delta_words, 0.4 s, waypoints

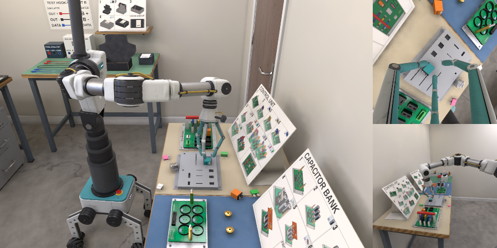R 75 729 975, -6 94 -33, -98 -12 -15, 45, tips 0 -29 200, 25 14 199, -25 14 200. Base. Camera 799, -1 51 86, 100 2 0

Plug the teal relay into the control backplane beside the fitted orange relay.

R up 1 near 6 tipaway 21 cw 18 tipright 6t500500500i500500500m500500500 B500500500
